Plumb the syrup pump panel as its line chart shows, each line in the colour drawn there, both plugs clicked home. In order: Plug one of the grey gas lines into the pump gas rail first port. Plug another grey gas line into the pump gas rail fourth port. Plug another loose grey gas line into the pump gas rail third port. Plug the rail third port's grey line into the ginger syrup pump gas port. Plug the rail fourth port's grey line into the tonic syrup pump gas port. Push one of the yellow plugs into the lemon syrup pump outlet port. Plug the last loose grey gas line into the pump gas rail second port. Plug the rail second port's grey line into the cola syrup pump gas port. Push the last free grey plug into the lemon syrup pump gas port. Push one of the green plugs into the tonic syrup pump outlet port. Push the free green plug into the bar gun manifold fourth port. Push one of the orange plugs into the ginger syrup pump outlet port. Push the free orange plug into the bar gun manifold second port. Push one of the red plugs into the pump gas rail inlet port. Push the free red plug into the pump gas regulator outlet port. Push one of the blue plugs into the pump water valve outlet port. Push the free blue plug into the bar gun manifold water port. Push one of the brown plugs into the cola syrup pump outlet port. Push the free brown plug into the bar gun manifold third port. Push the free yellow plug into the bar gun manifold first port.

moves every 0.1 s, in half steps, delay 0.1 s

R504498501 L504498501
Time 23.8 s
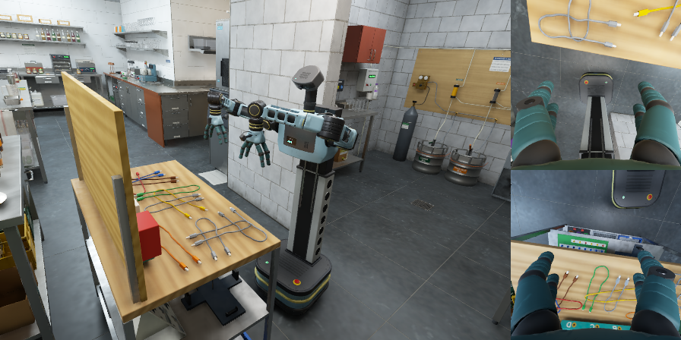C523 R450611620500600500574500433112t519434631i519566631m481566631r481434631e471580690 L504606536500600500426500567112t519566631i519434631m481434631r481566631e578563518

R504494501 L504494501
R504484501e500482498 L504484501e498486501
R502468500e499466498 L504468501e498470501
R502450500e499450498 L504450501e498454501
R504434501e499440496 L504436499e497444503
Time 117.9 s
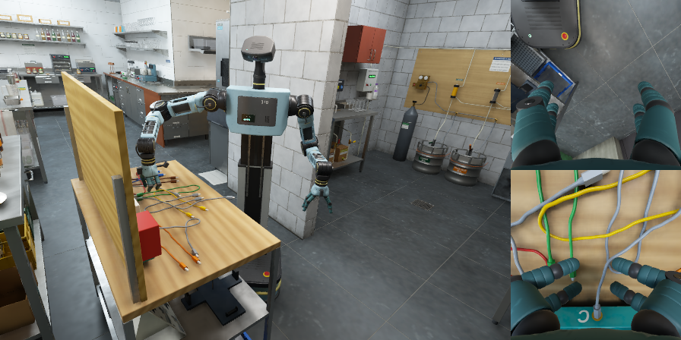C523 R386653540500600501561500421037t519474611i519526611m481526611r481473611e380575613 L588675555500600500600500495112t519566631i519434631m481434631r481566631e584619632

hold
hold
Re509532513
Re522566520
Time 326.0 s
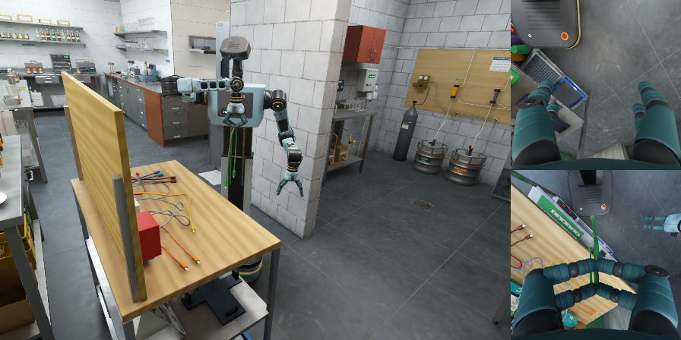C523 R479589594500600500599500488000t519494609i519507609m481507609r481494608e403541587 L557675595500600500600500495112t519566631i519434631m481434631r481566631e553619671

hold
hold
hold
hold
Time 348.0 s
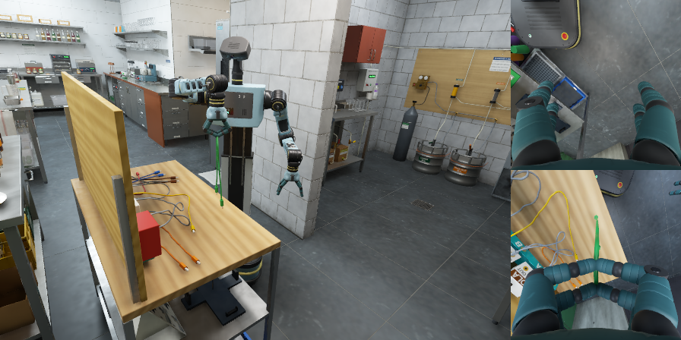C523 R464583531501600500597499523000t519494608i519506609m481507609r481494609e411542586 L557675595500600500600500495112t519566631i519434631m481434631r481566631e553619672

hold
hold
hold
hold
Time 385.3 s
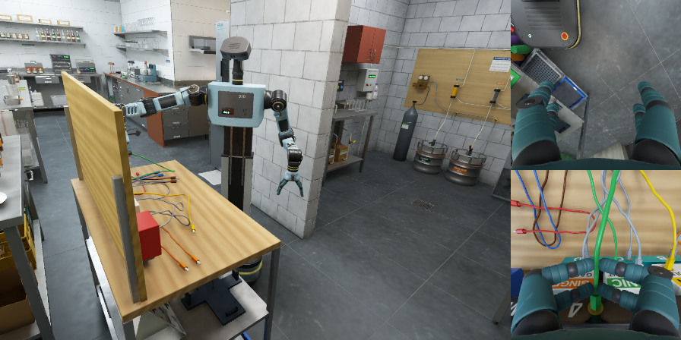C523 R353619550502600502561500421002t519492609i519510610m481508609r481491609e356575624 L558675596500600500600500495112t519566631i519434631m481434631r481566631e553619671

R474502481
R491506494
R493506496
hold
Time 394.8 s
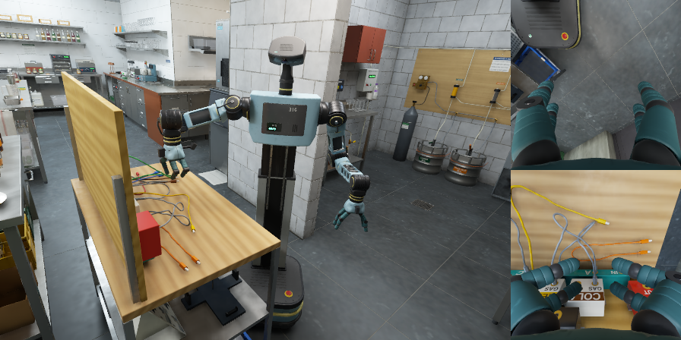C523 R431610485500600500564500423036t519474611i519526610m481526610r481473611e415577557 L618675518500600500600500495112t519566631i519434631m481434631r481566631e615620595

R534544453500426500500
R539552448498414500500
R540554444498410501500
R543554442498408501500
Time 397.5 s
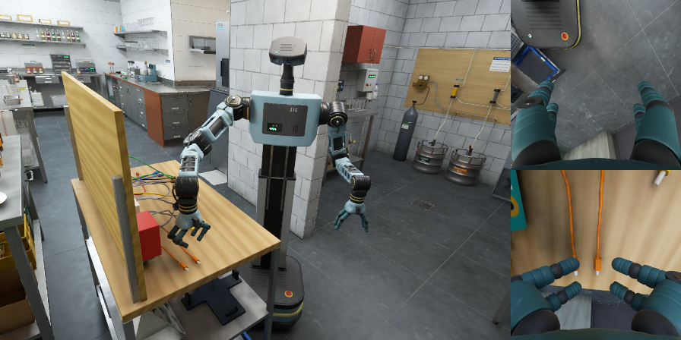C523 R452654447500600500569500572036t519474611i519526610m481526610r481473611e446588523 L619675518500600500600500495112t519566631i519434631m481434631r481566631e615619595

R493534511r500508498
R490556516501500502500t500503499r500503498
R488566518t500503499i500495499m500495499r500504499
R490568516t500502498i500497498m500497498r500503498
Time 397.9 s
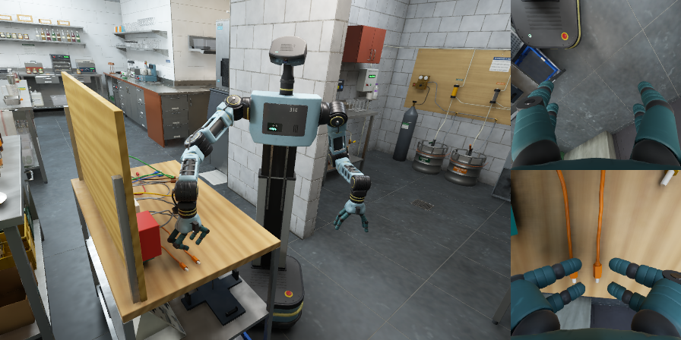C523 R451660449500600501569500572030t519477610i519523609m481523609r481478609e446590524 L619675518500600500600500495112t519566631i519434631m481434631r481566631e615619595

R493560513t500507496i500490495m500490495r500510495
R498546508t500502499i500497499m500497499r500503499
R499536506t500506498i500492496m500492496r500508496
R501524502t500500501i500500501m500500501r500500501
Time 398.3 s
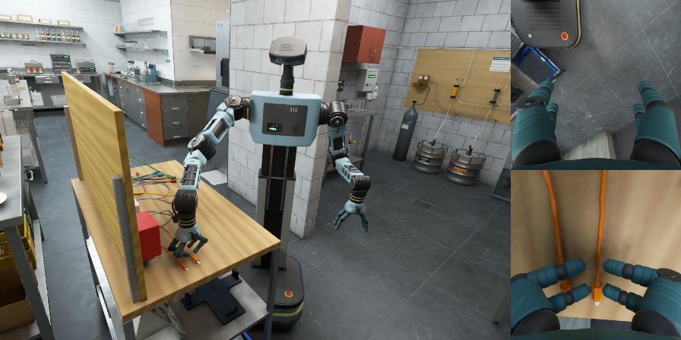C523 R449669450499600501569500572019t519481607i519516607m481516607r481484606e450593523 L619675518500600500600500495112t519566631i519434631m481434631r481566631e615619595

R500516502t500500502i500503503m500503503r500497503
hold
hold
hold
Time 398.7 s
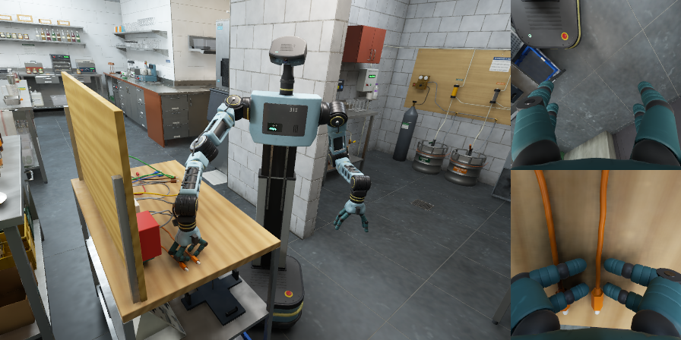C523 R449673450499600501569500572020t519482609i519518609m481517609r481483609e452593523 L619675518500600500600500495112t519566631i519434631m481434631r481566631e615619595

Ri500501500
Rm500502500r500498500
hold
Rt500505500i500495500m500495500r500505500
Rm500495500r500505500
Rt500505500i500495500
Rt500505500i500495500m500495500r500505500
Rt500505500i500495500m500495500r500505500
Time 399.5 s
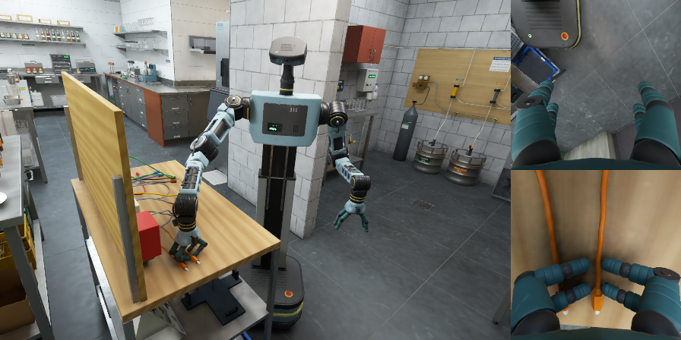C523 R449673450499600501569500572011t519487609i519514609m481514609r481486609e452593523 L619675518500600500600500495112t519566631i519434631m481434631r481566631e615619595

Rt500505500i500495500
Rt500505500i500495500m500495500r500505500
Rt500505500i500495500m500501500r500499500
Rt500506500i500494500m500501500r500499500
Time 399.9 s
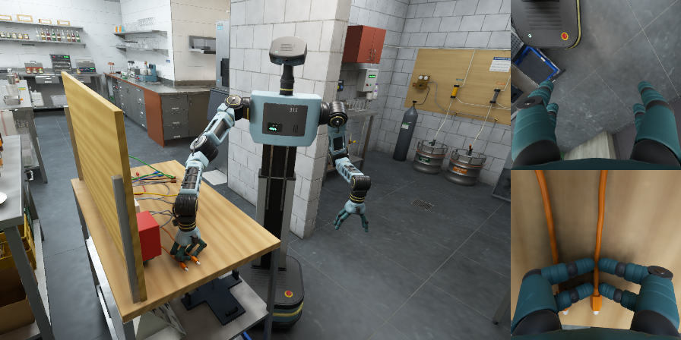C523 R449673450499600501569500572002t519492610i519510610m481510609r481490609e452593523 L619675518500600500600500495112t519566631i519434631m481434631r481566631e615619595

Rt500504496i500494495m500494496r500506496
Rt500510491i500485487m500484489r500516489
Rt500514485i500478477m500478480r500522480
Rt500515484i500478476m500478478r500522478
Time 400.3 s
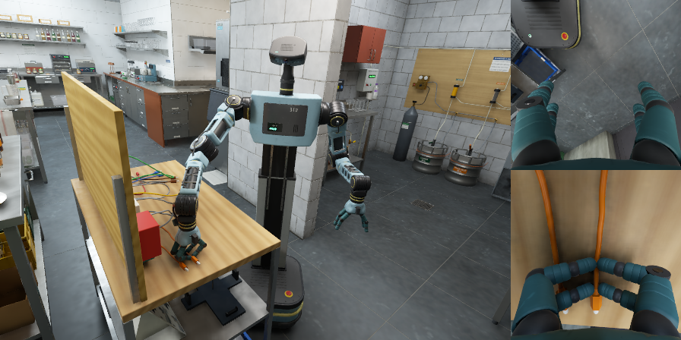C523 R449673450499600501569500572000t519493610i519509610m481509609r481491609e452593522 L619675518500600500600500495112t519566631i519434631m481434631r481566631e615619595

Rt500515485i500479477
Ri500479478r500521479
R501500502
hold
R501502502
hold
Rm500479479
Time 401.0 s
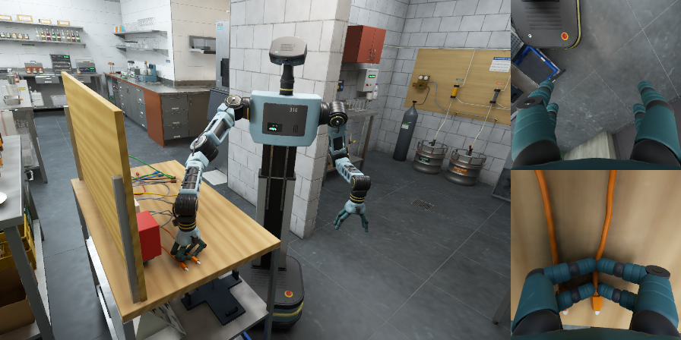C523 R449673450499600501569500572000t519494609i519507609m481509609r481491608e452593523 L619675518500600500600500495112t519566631i519434631m481434631r481566631e615619595

hold
hold
R500484502
R502462507
R511434521500498500500
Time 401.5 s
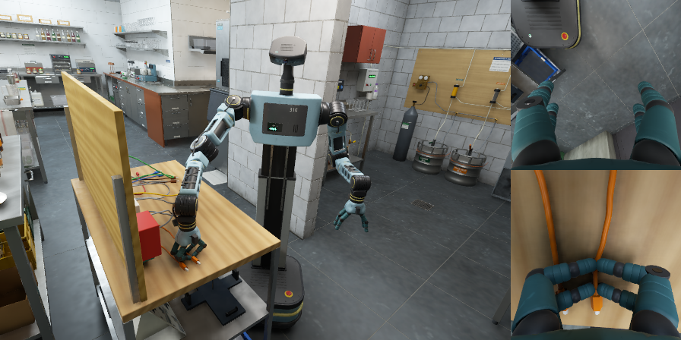C523 R449673450499600501569500572000t519494609i519507609m481508609r481491609e452593523 L619675518500600500600500495112t519566631i519434631m481434631r481566631e615619595

R526416545
R542420574500496500500
R557436598500496500500
R565452612500494498500
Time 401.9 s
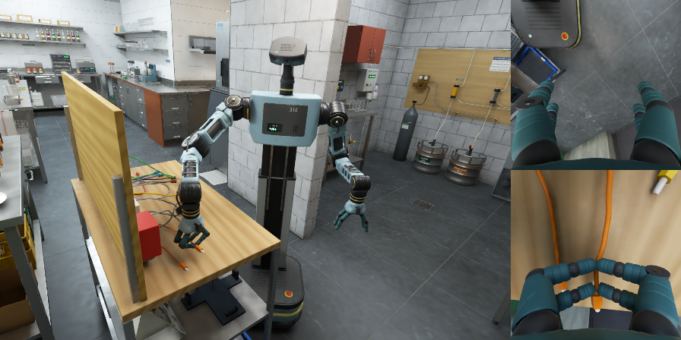C523 R452663454499600500568501573000t519494609i519507609m481508609r481492608e440594530 L619675518500600500600500495112t519566631i519434631m481434631r481566631e615619595

R570462618
R572462618503494497500
R573460616
R572448610508498494500
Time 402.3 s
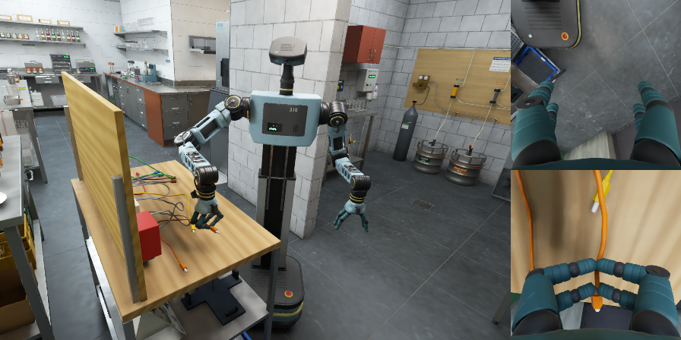C523 R462655472499600499566502575000t519494609i519507609m481508608r481492608e430594543 L619675518500600500600500495112t519566631i519434631m481434631r481566631e615620595

R571436599511502490500
R569420589513508487500
R568408578516512485500
R567400572518514484500t500513488i500481481m500481482r500519482
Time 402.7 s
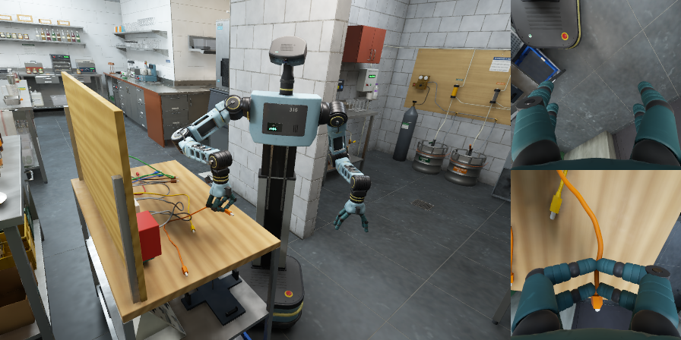C523 R475644491503600502566497575000t519494609i519507609m481508608r481492608e425593549 L619675518500600500600500495112t519566631i519434631m481434631r481566631e615620594

R564396567518514484500t500512489i500482484m500484485r500517485e497476479
R565394565519514482500i500482483e492462473
R561392562519516482500m500483484r500517484e491452469
R559388555519520480500t500511491i500484486m500485487r500515487e491448469
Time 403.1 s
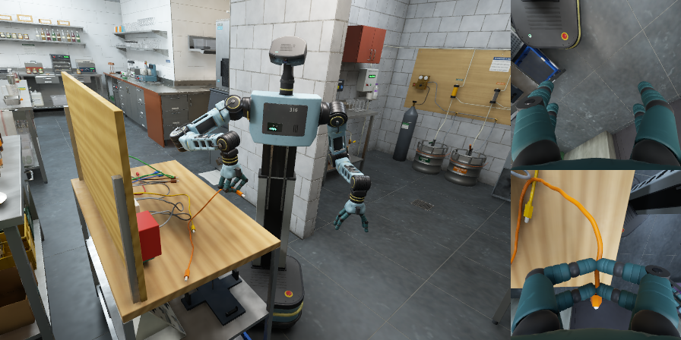C523 R486628502512599510571485568000t519494609i519508609m481507608r481492608e424590547 L619675518500600500600500495112t519566631i519434631m481434631r481566631e615620594

R555382546519524480500t500511490i500483485r500516486e497454468
R551376535518530478500t500511491i500484486r500515487e501462469
R547372526518532476500t500509493i500486489m500488490r500512490
R543368519517536473500t500507495i500489492m500491493r500510493
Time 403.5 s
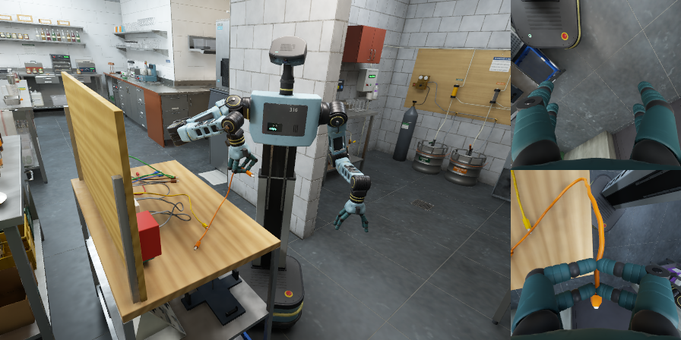C523 R496609510524596516577471557000t519494609i519508609m481507608r481492608e423582542 L619675518500600500600500495112t519566631i519434631m481434631r481566631e615620594

R541370516517536473500t500505496i500492494m500494495r500507495
R536382513514532475500t500503498i500495497m500497498r500504498
R530404511511526480500r500503498
R519436507508516485500
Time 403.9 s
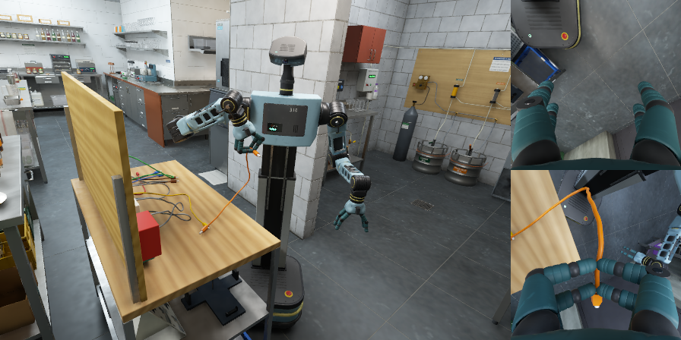C523 R503588513540590517582456538000t519494609i519508610m481508609r481492608e424577537 L619675518500600500600500495112t519566631i519434631m481434631r481566631e615620594

hold
R503488503
hold
hold
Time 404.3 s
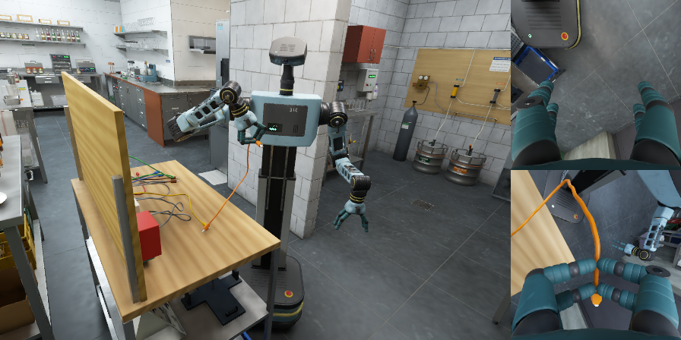C523 R505580514546587517581451530000t519493610i519509610m481508609r481492609e425576535 L619675518500600500600500495112t519566631i519434631m481434631r481566631e615620595

R501498502
B496497500
B490492500
B483485500
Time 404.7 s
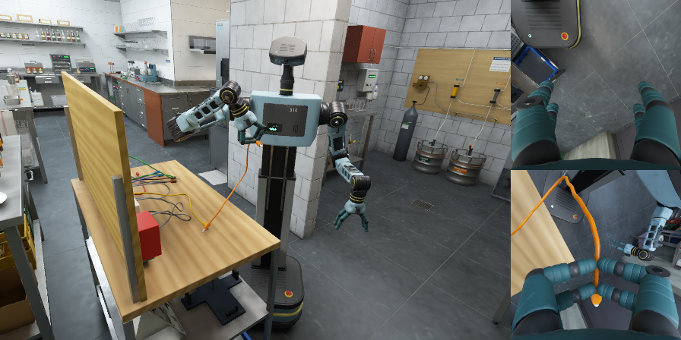C523 R505580514547587518581450530000t519493610i519509610m481508609r481492609e425576536 L619675518500600500600500495112t519566631i519434631m481434631r481566631e615620595

B476479500
B470474500
B464469500
B459465500
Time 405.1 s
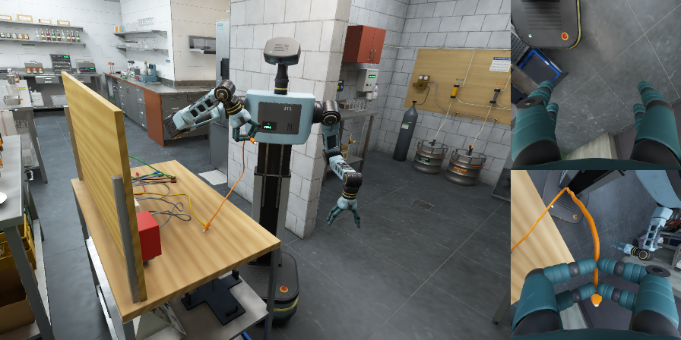C523 R498580524547587517581450530000t519493610i519509610m481508609r481492609e417576546 L611675528500600500600500495112t519566631i519434631m481434631r481566631e608620605

B454461500
B450458500
B448455501
B446453501
